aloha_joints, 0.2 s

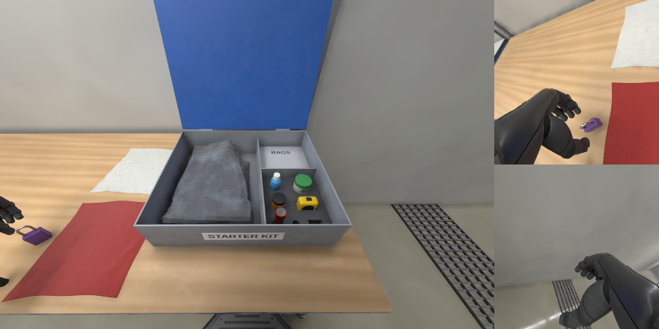R joints 85 93 -44 118 59 -94 55, 397 -527 333, 24 -20 -95, 73 -61 31, 78, tips 15 0 124, 21 93 126, 4 93 125, -13 93 122, -27 92 108. L joints 103 103 -94 95 74 -73 38, 337 638 106, -15 -15 -98, -71 -68 21, 45, tips 14 -17 125, 21 -76 126, 4 -77 125, -13 -78 121, -28 -79 109. Torso joints 235. Base. Head 0 38. Camera 124 1 527, 73 0 -69, 0 -100 0
[1.791, 1.793, -1.640, 1.660, 1.291, -1.276, 0.666, 0.47, 0.014, -0.017, 0.125, 0.021, -0.076, 0.126, 0.004, -0.077, 0.125, -0.013, -0.078, 0.121, -0.028, -0.079, 0.109, 1.482, 1.624, -0.761, 2.063, 1.022, -1.634, 0.953, 0.82, 0.015, 0.000, 0.124, 0.021, 0.093, 0.126, 0.004, 0.093, 0.125, -0.013, 0.093, 0.122, -0.027, 0.092, 0.108, 0.235, 0.000, 0.000, 0.000, 0.001, 0.665]

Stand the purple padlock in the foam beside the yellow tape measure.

[1.786, 1.791, -1.646, 1.657, 1.286, -1.265, 0.675, 0.46, 0.015, -0.017, 0.125, 0.021, -0.076, 0.126, 0.004, -0.077, 0.125, -0.013, -0.078, 0.121, -0.028, -0.079, 0.109, 1.482, 1.623, -0.762, 2.063, 1.021, -1.634, 0.953, 0.82, 0.015, 0.000, 0.124, 0.021, 0.093, 0.126, 0.004, 0.093, 0.125, -0.013, 0.094, 0.122, -0.027, 0.095, 0.107, 0.235, 0.000, 0.000, 0.000, 0.003, 0.664]
